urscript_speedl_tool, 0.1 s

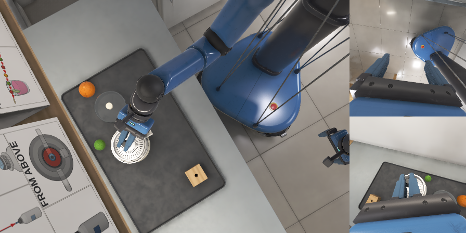R -144 1107 28, -38 66 -64, -86 0 52, 12. L 561 1298 23, -1 100 -3, -46 2 89, 94. Base. Camera 1354, 1 99 10, 100 -1 0

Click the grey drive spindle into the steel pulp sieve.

speedl(in_tool([-0.079, 0.002, 0.072, 0.00, 0.00, 0.00]), a=5) # right
rq_move(255) # right
speedl(in_tool([0.000, 0.000, 0.000, 0.00, 0.00, 0.00]), a=5) # left
rq_move(0) # left
set_base([0.000, 0.000, 0.00])
